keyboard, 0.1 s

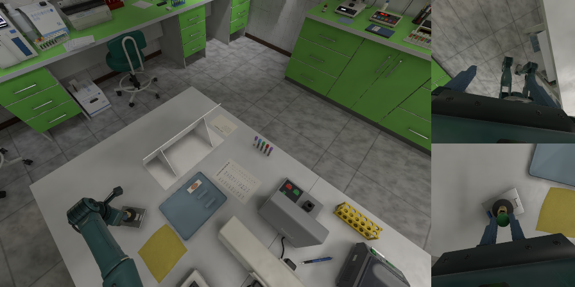R -368 755 153, 6 99 15, 94 0 -33, 26. L -937 546 -29, 0 100 0, 99 0 10, 110. Base. Camera 860, 1 84 55, 100 -1 0

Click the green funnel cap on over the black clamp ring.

R> d1 f1 w3 x9
